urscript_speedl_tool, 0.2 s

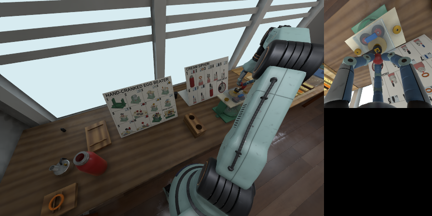R 506 422 564, -1 100 2, -81 -2 59, 20, tips 0 -17 146, 16 9 146, -16 9 146. Base. Head -25 50. Camera 666, 0 76 64, 100 0 0

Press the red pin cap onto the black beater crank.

speedl(in_tool([0.001, -0.004, 0.007, 0.00, 0.00, 0.00]), a=5)
rq_move(248)
set_thumb([0.000, 0.050, -0.031])
set_index([-0.057, -0.034, -0.051])
set_middle([0.055, -0.029, -0.044])
set_base([0.000, 0.000, 0.00])
set_head([0.00, 0.00])
